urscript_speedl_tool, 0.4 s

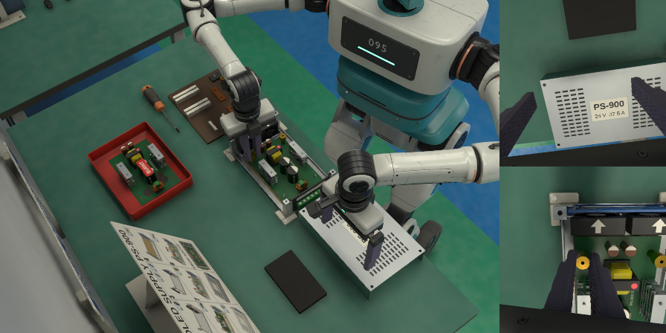R -89 1216 905, 0 100 0, 90 0 43, 17. L 123 1098 576, 0 100 0, -57 0 82, 128. Base. Camera 1267, -6 81 58, 100 8 0

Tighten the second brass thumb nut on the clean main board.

speedl(in_tool([0.000, 0.000, -0.002, 0.00, 0.00, 2.25]), a=5) # right
rq_move(255) # right
speedl(in_tool([0.000, 0.000, 0.000, 0.00, 0.00, 0.00]), a=5) # left
rq_move(1) # left
set_base([0.000, 0.000, 0.000])
